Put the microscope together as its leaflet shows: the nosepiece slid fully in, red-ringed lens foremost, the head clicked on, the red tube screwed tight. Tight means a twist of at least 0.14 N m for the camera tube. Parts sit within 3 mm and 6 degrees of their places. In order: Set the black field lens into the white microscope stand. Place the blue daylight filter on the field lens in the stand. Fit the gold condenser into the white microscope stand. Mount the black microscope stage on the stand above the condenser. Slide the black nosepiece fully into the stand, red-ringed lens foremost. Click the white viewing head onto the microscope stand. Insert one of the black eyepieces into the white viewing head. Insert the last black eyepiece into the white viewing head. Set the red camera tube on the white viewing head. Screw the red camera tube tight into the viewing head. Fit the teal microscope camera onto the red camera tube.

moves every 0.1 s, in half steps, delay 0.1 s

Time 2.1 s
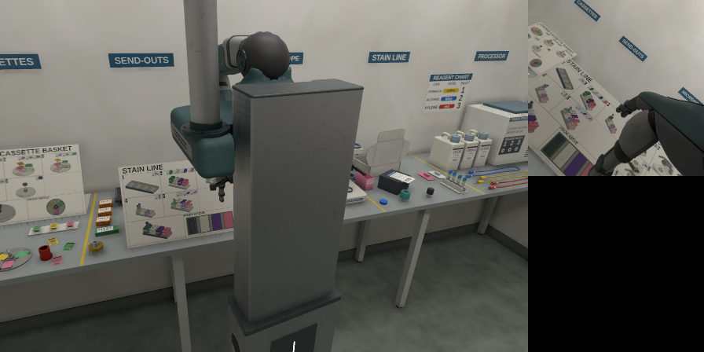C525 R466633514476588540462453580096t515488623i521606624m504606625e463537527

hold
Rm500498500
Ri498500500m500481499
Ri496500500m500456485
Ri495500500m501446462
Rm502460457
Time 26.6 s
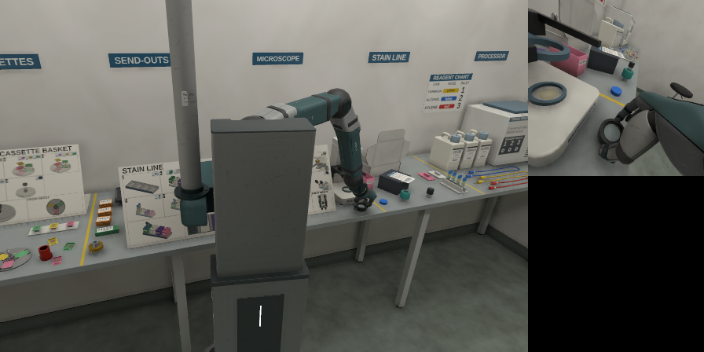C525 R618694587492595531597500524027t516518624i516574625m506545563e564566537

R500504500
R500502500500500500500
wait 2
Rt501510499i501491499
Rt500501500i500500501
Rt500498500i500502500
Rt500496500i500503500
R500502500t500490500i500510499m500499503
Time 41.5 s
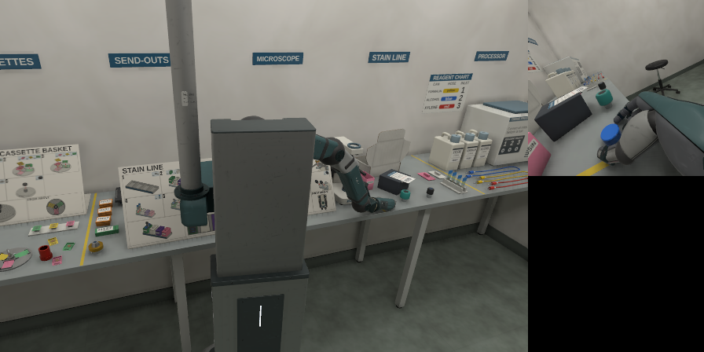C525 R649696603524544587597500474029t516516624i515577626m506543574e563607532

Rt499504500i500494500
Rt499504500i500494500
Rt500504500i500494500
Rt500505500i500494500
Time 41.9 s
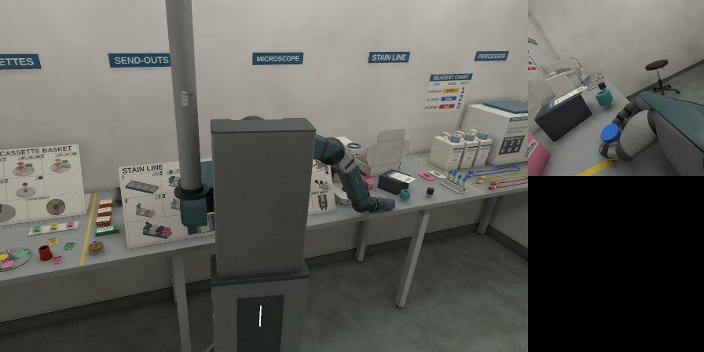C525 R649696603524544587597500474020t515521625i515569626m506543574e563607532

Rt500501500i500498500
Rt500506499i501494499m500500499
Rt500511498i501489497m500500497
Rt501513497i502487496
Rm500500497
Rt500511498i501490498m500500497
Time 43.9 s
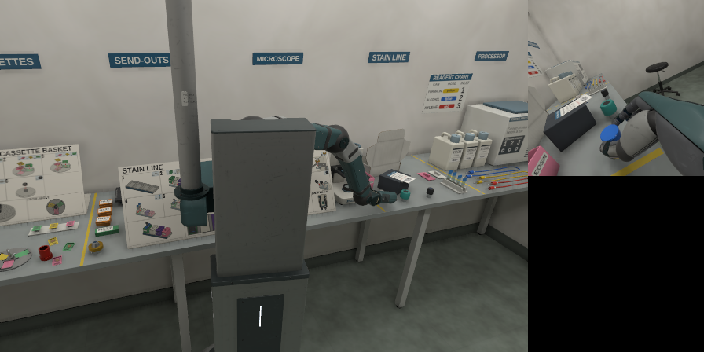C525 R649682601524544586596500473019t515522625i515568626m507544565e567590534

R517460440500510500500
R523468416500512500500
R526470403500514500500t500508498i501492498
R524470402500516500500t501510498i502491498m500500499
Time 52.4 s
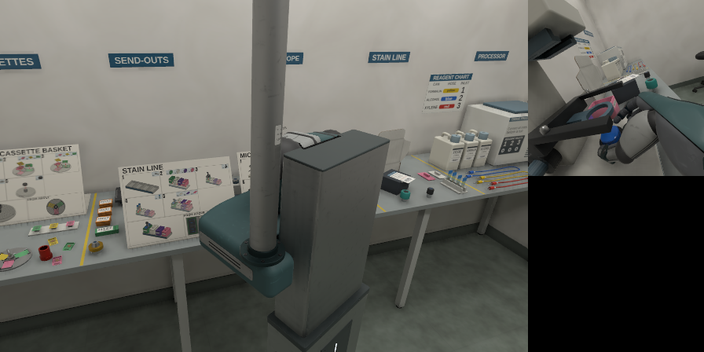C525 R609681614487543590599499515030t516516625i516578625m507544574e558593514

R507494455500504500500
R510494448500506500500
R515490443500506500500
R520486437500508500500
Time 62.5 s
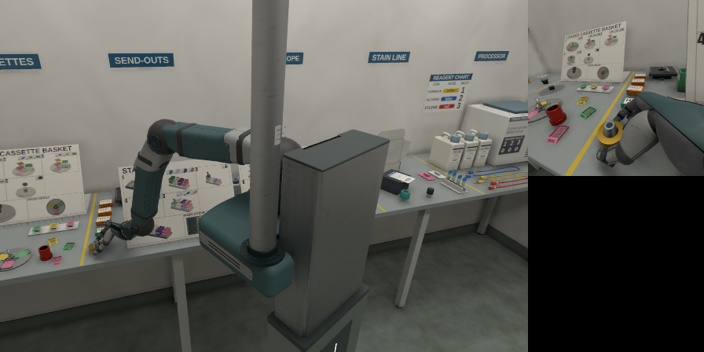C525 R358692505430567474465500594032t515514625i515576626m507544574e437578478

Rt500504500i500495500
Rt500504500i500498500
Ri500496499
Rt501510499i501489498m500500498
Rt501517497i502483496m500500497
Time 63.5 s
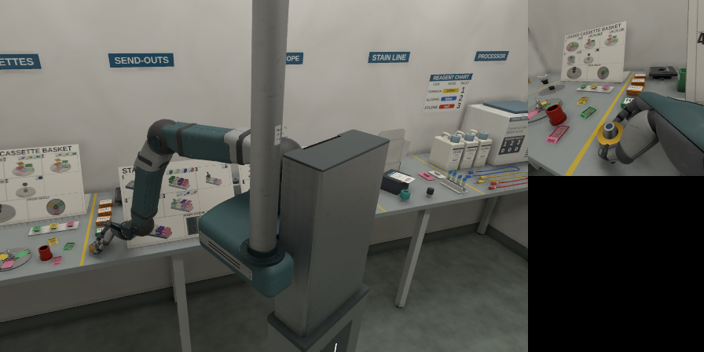C525 R358692505430567474465500594027t515517624i515573625m507544567e437578478

R500496500
R500480500m500500497
R500462500
R500448500
R503442499i503480495m500501498
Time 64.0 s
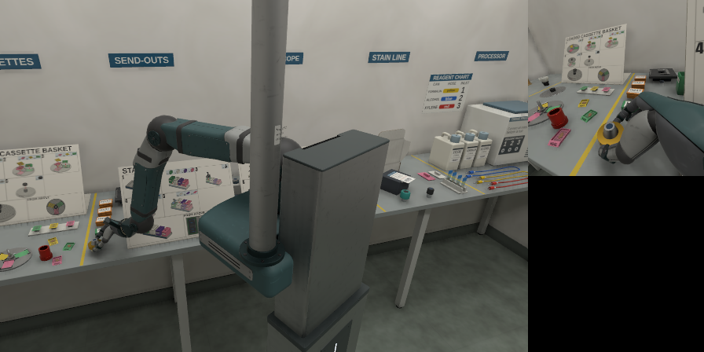C525 R358687505430567474465500594027t515517624i515573625m507544565e438572478

R506436496
R513432491
R530426483
R547420479
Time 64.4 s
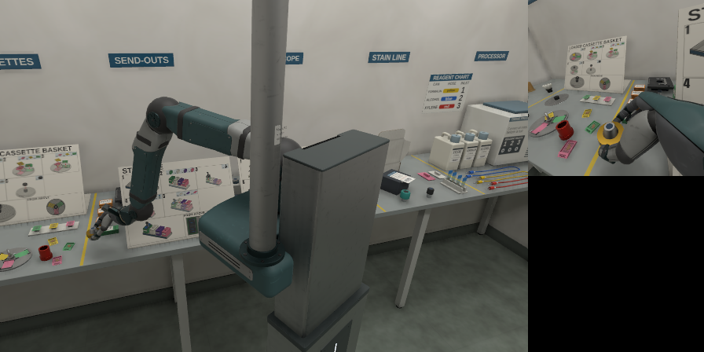C525 R360673504430567474465500594027t515517624i515573625m507545563e440557477

R559418485500502500500
R568418496500506500500
R574426511498508499500
R577434524498512499500
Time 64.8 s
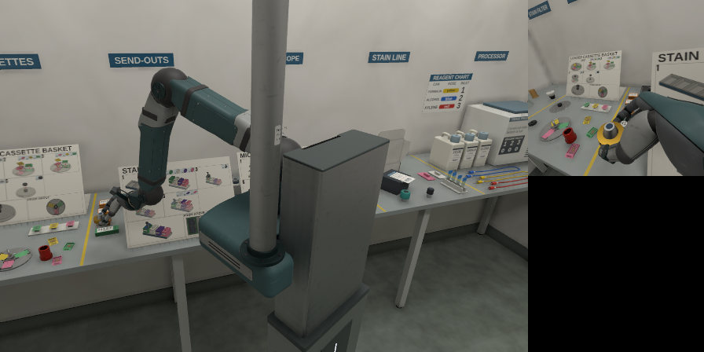C525 R376654503429567477469500595027t515517624i515573625m507545563e448538476

R580446536500514500500
R583454544500516500500
R586464552500518500500
R586474557500520500500
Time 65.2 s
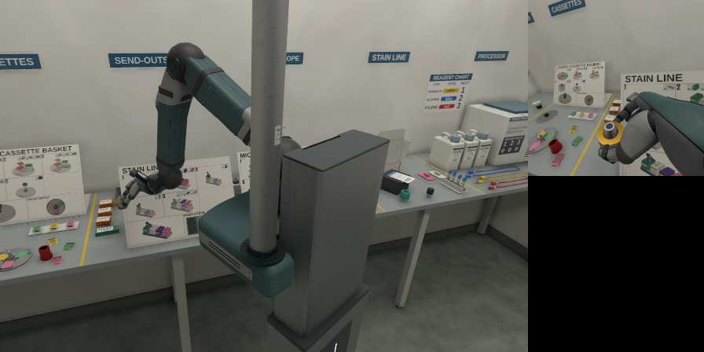C525 R391645510427567484478500598027t515517624i515573625m507545563e459526479

R587482559500520500500
R589488560500522500500
R589494560500522500500
R592500559500524500500
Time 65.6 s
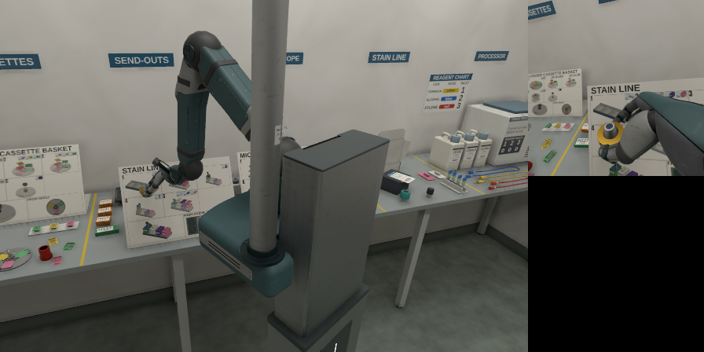C525 R410641523426567495493500600027t515517624i515573625m507545563e468522485

R593504557500524500500
R593506555500524500500
R594510554501524498500
R598512551501524498500
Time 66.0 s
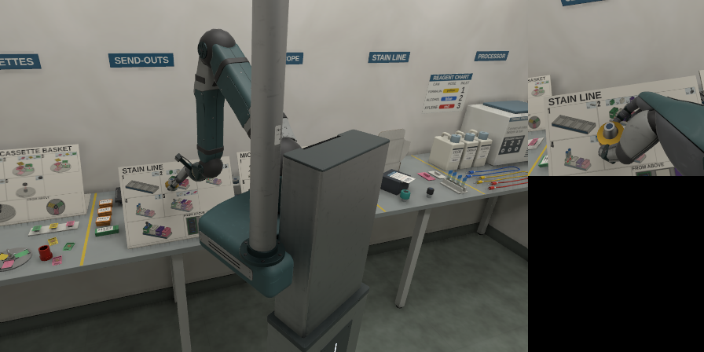C525 R429642535426566508511500599027t515517624i515573625m507545563e476522493

R597514548500526500500
R598514544500526500500
R601514539500526500500
R603512535500526500500
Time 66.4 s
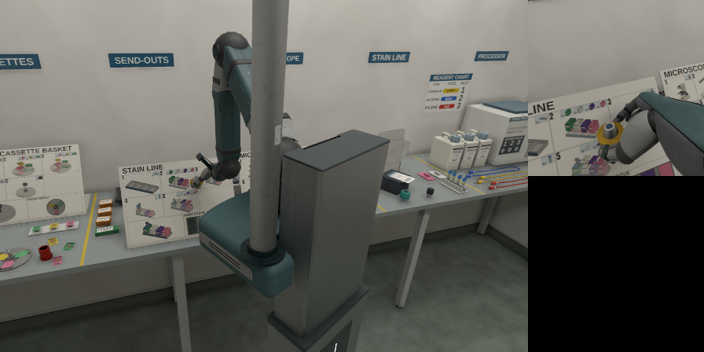C525 R452645546429566523531500595027t515517624i515573625m507545563e485524501

R604512532501526498500
R605512530501526498500
R605510525500526500500
R606510522500526500500
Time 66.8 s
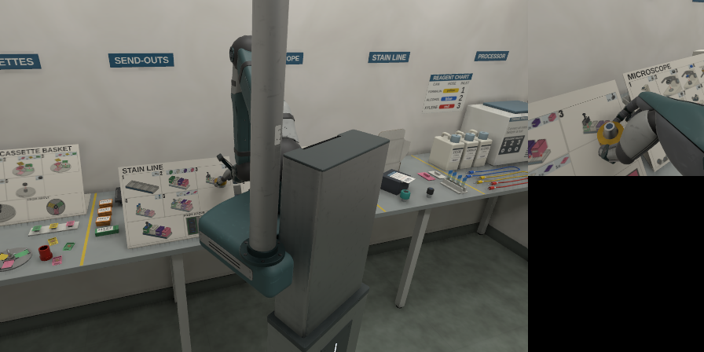C525 R471647552434567534546500589027t515517624i515573625m507545563e496527507

R609508516500526500500
R608506514500528500500
R607506511500526500500
R609506507501526498500
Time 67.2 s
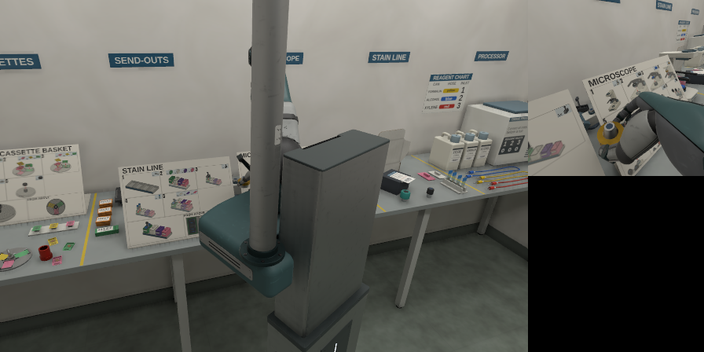C525 R494649555442566547563500578027t515517624i515573625m507545563e509528511

R609504505501528498500
R608502503500528500500
R607502500500528500500
R606500498498526499500
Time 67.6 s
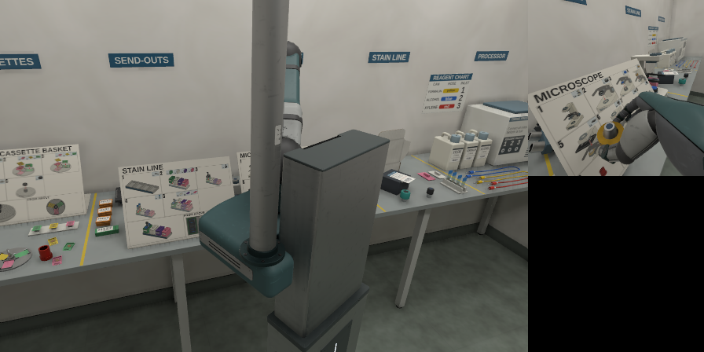C525 R517650557452566557577500564027t515517624i515573625m507545563e523529511

R598496496498524499500
R585494497501520498500
R563496498501516498500
R541498497500510500500
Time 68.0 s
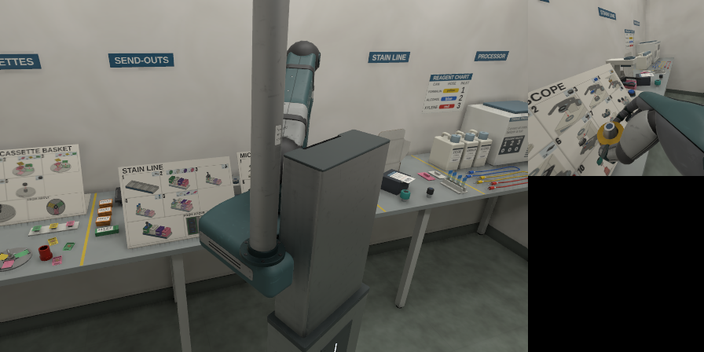C525 R536649556462567564586500551027t515517624i515573625m507545563e533528508

R523498497500506500500
hold
hold
R500500500
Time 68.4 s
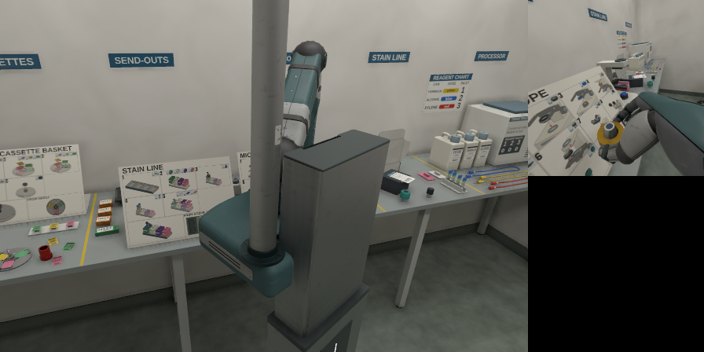C525 R540649556465567566588500547027t515517624i515573625m507545563e535528508

hold
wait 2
B500500507
B500500519
R498500499 B500500533
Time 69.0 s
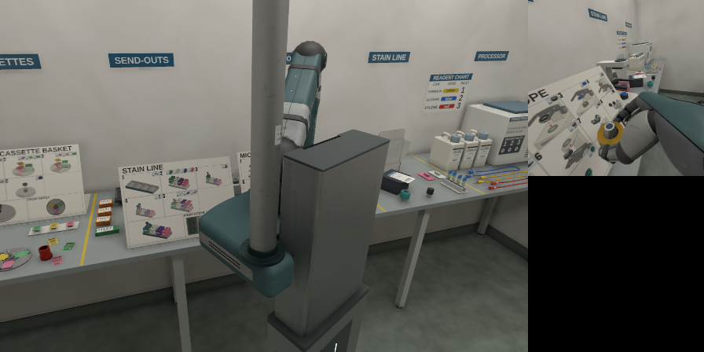C525 R537649557463567565587500549027t515517624i515573625m507545563e533528508

B500500545
R498498499 B500500555
B500500564
B500500571
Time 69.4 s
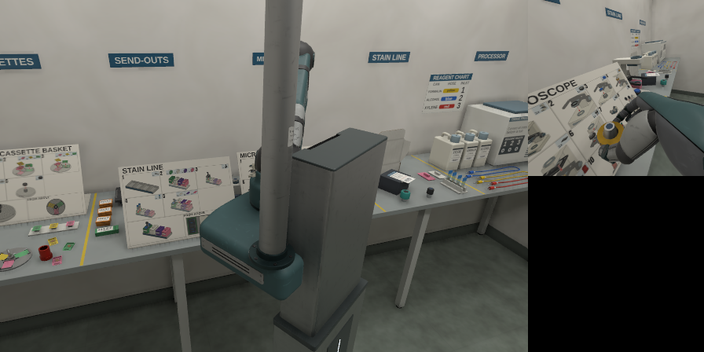C525 R520649557455567559580500561027t515517624i515573625m507545563e521528508

R498500499 B501500575
B501500576
B501500575
R500500500500500500500 B501500572
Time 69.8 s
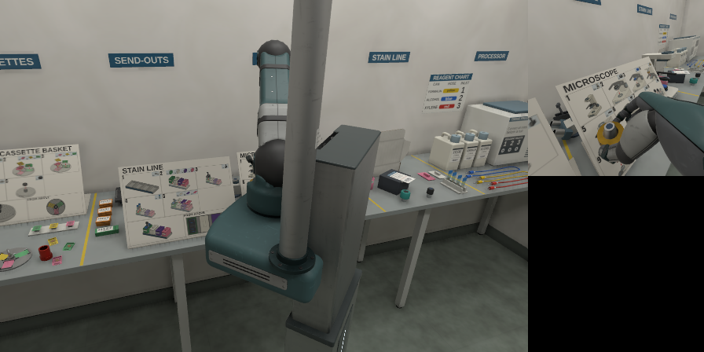C525 R492649552443567548564500577027t515517624i515573625m507545563e504528505

R500498500 B501500566
B501500558
B501500548
B501500536
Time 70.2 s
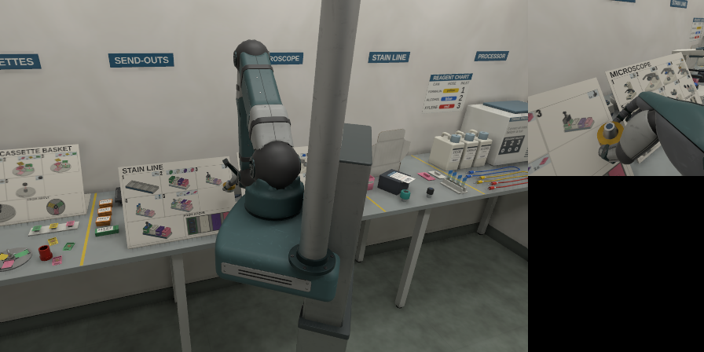C525 R470649544435567536548500588027t515517624i515573625m507545563e491528500

R501500502 B501500524
B501500511
R503500501 B508500502
B521500499
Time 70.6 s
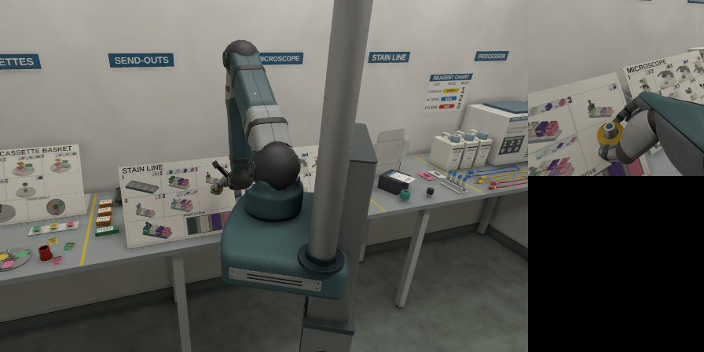C525 R463649541433567532543500590027t515517624i515573625m507545563e487528499

B531500502
B529500507
B516500507
B504500501
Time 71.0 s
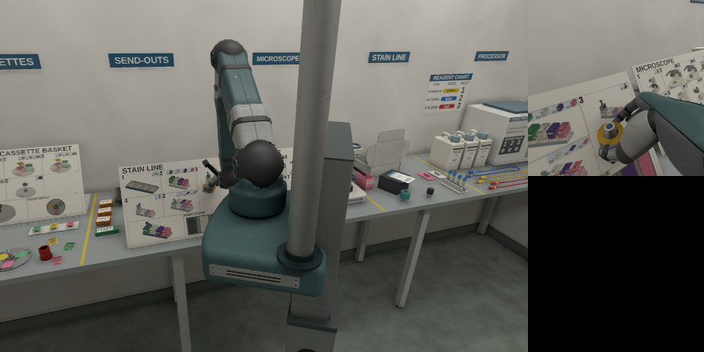C525 R451650543433567532543500590027t515517624i515573625m507545563e476528501

B499500484
Rt503518496 B499500465
B500500450
R501500502500500500500 B500500440
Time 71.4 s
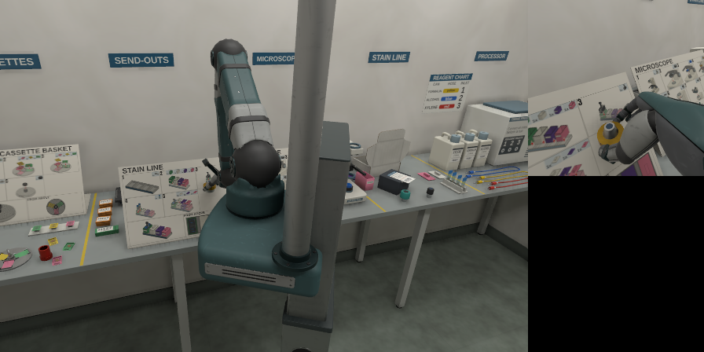C525 R459649547435567536549500587028t515517624i515573625m507545563e482528504

B500500432
B499500428
B500500426
B500500426
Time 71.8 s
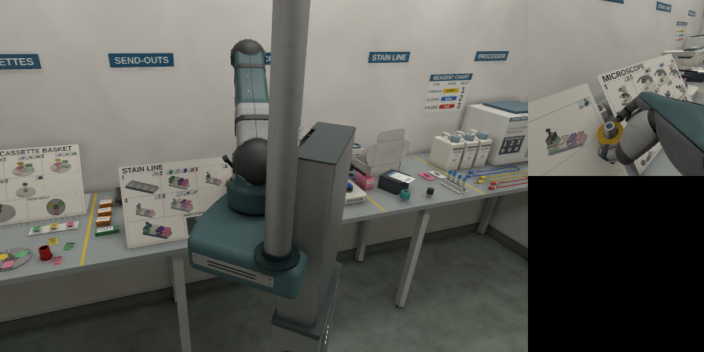C525 R483649556444567549566500576028t516517624i515573625m507545563e498528509

B500500430
B499500438
R501498498 B499500447
B499500458
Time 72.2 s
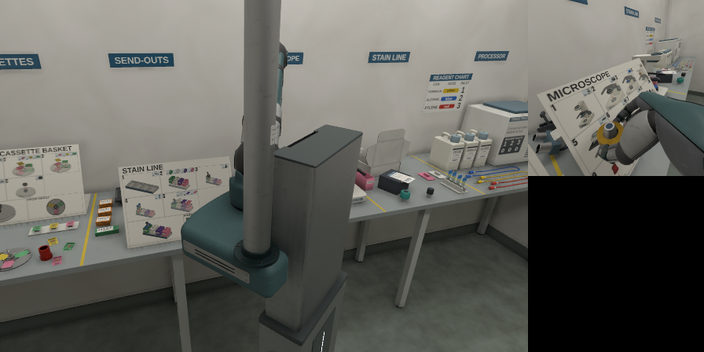C525 R511649559456567560580500559028t516517624i515573625m507545563e512528510

B499500472
R498500499t501519497 B500500488
R497500501
hold
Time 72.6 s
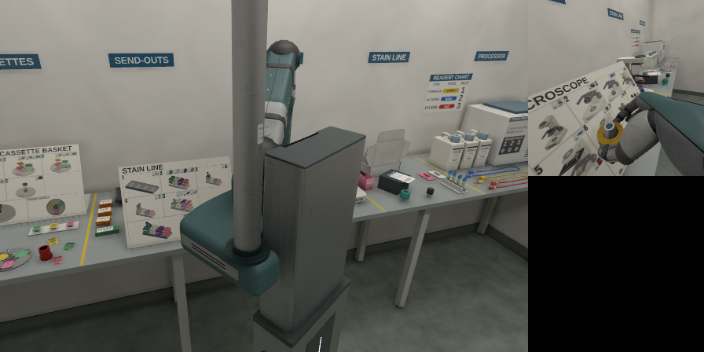C525 R517649559459567562583500555028t516517624i515573625m507545563e516528511

R500498500
R501498498
hold
hold
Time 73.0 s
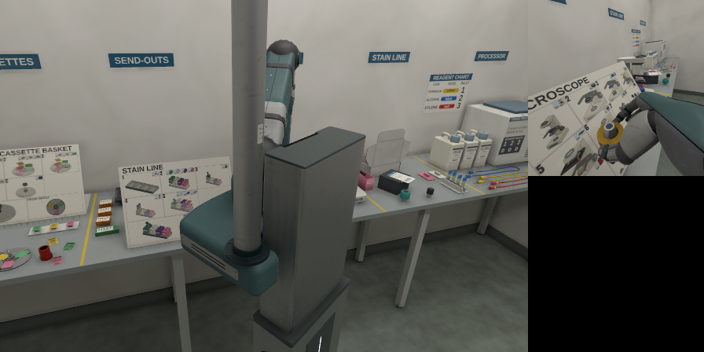C525 R517649559459567562583500555028t515516624i515573625m507545563e516528510

R519498506500504500500
R541494512500510500500
R563494522500514500500
R580498529500516500500
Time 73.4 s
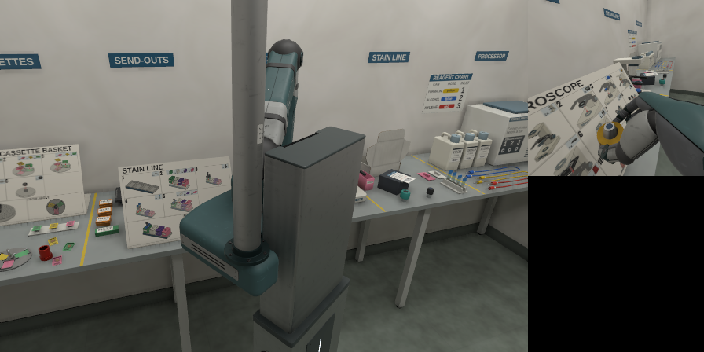C525 R525649562462567564586500550028t515516624i515573625m507545563e520528509

R591504534500518500500
R599508536500518500500
R602510535501518498500
R602514535501516498500
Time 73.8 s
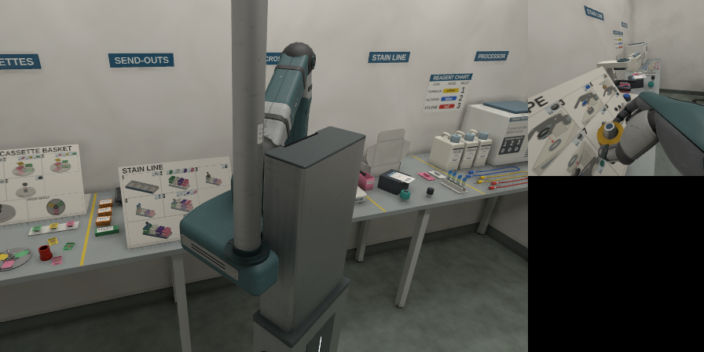C525 R548650571472566569593500537028t515516624i515573625m507545563e529531508

R600516534498516499500
R601518532498516499500
R602516531501514498500
R602516531501514498500
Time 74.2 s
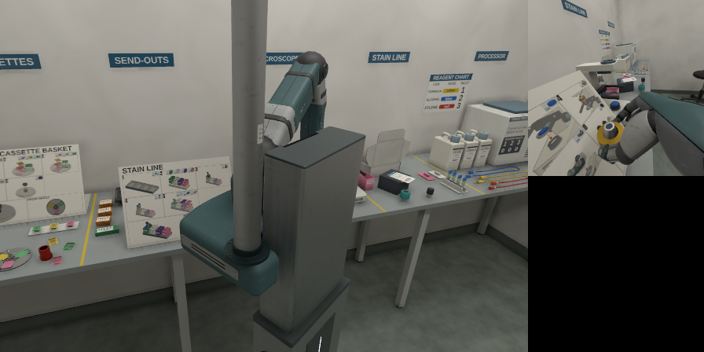C525 R566654578479567571596500529028t515516624i515573625m507545563e538537508

R601514532500514500500
R601514532500512500500
R602512531501512498500
R602510531501512498500
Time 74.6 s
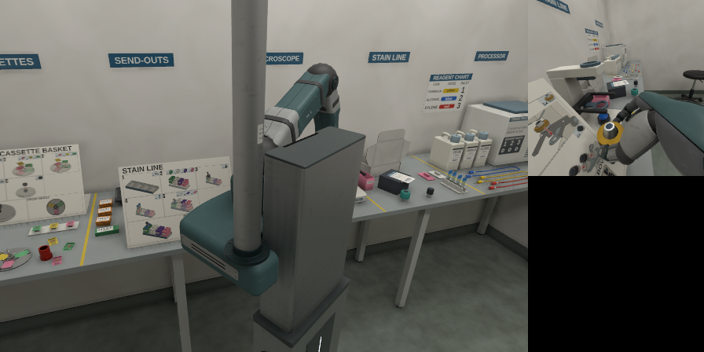C525 R590658586486567573598499519028t515516624i515573625m507545563e546545508

R602508531498510499500
R602508531498510499500
R591506534501508498500
R576506536501506498500
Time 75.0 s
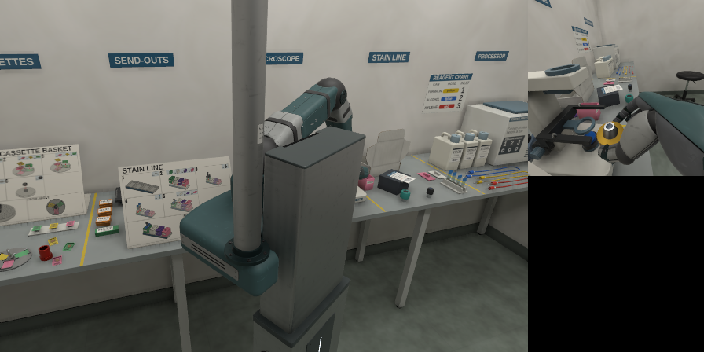C525 R608659593491567574599499513028t515516624i515573625m507545563e553555508

R541504542500502500500
R507502548500496500500
R489502551501494498500
R486502549501494498500
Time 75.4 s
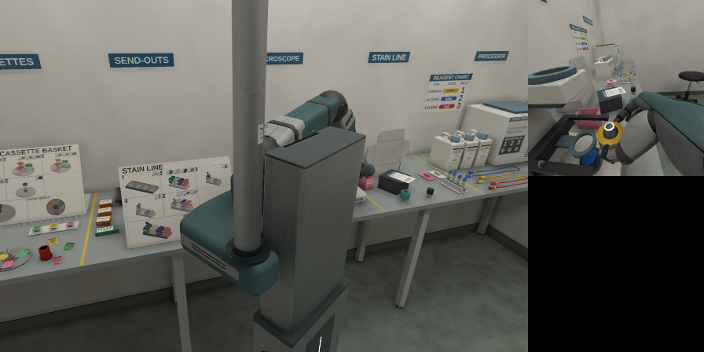C525 R612660603490567573599499515028t515516624i515573625m507545563e553564510

R486502549500494500500
R484500548500494500500
R485500542
R488500533500496500500
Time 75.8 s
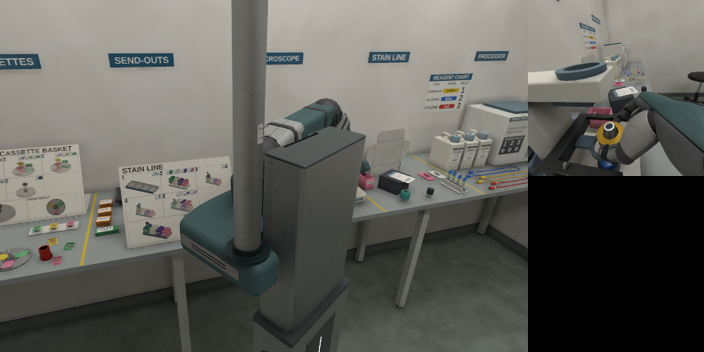C525 R609661614486567573598499519028t515516624i515573625m507545563e551570513

R495500518
hold
hold
hold
hold
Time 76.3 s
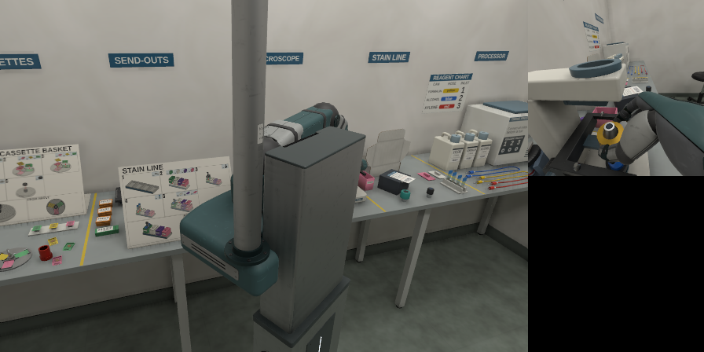C525 R609661616486567573598499520028t515516624i515573625m507545563e550572513

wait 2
R498500499
R498504499503500499500
R500508500
R501510498
R501510498
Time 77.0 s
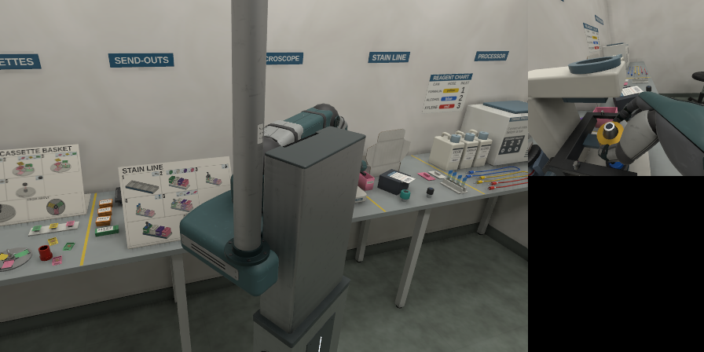C525 R609663616486567573598499520028t515516624i515573625m507545563e550574514

R498510499
R498510499
R500508500
R500506500
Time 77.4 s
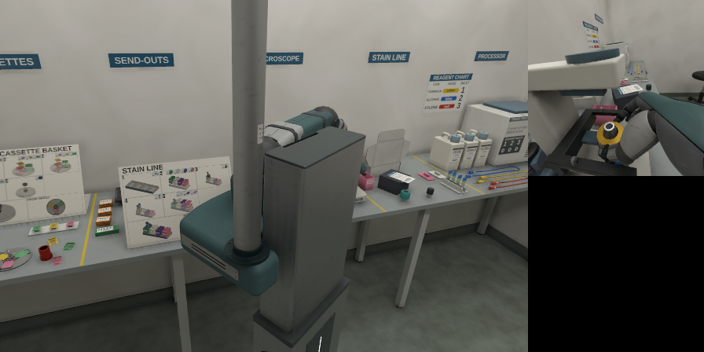C525 R608665616486566573598499520028t515517624i515573625m507545563e550576514

hold
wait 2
R499502497
R499504497498500499500
hold
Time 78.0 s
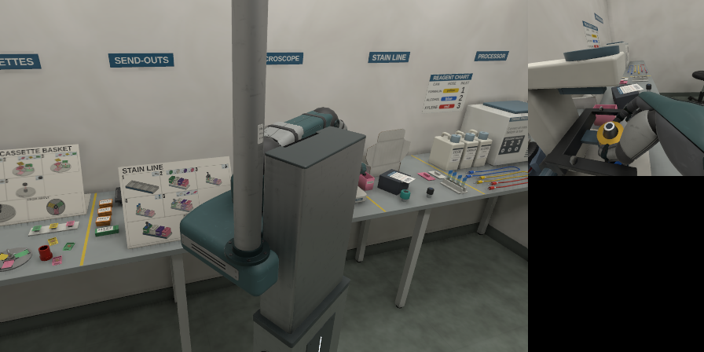C525 R608665616486567573598499520027t516517624i515573625m507545563e550576514

R501504498
Rt499518496
hold
hold
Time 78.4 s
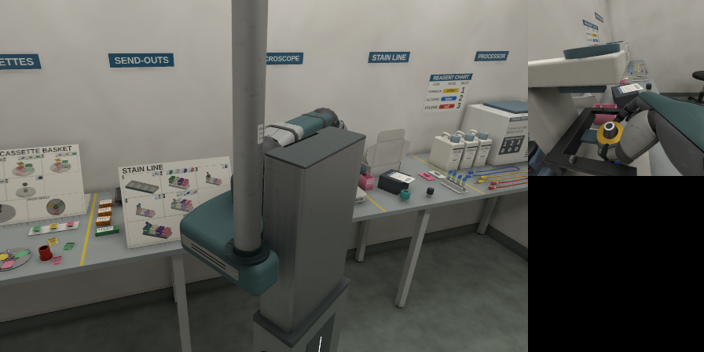C525 R609666616486567573598499520027t516517624i515573625m507545563e550576514

R499502497t500509499i501490498
Rt501500500i500500501
Rt500498500i500502500
Rt500496500i500503500
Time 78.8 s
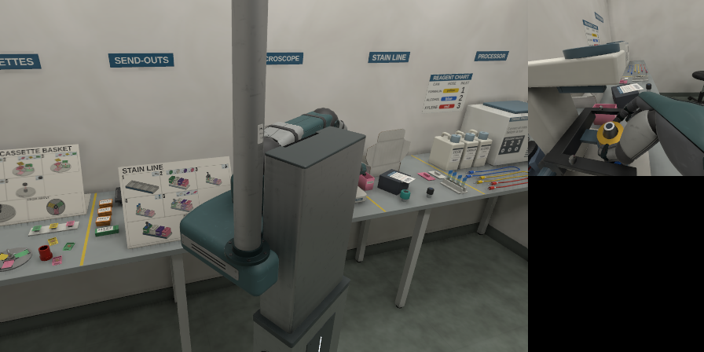C525 R609666616486567573598499520029t516516624i515575626m507545563e550576514

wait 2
Rt500496500
Rt500495500
Rt500494500
Rt501493499
hold
